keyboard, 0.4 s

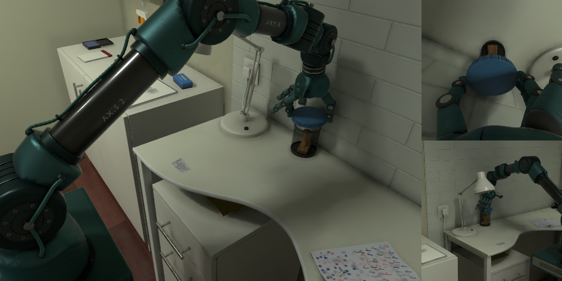R 293 487 873, 13 97 19, -89 4 45, 95, tips 0 -57 147, 35 104 128, 12 55 148, -12 56 148, -35 103 128. Camera 628, 0 56 83, 100 0 0

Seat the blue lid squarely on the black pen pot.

> d2 f27 w3 q2 x15
